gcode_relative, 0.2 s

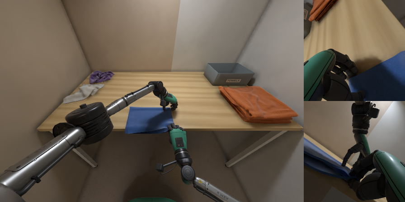R 458 -101 10, 79 6 -61, 61 6 79, 0, tips 17 47 121, 22 61 126, 5 57 126, -13 50 122, -28 52 109. L 607 -111 21, 10 6 -99, -18 98 4, 38, tips 15 -20 124, 21 -73 125, 4 -73 125, -13 -74 122, -28 -75 109. Base. Head 0 34. Camera 141 0 507, 75 0 -66, 0 -100 0

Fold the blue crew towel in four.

T2 G91 G1 X-0.2 Y0.3 Z-2.7 A0.0 B0.0 C0.0 S37.8
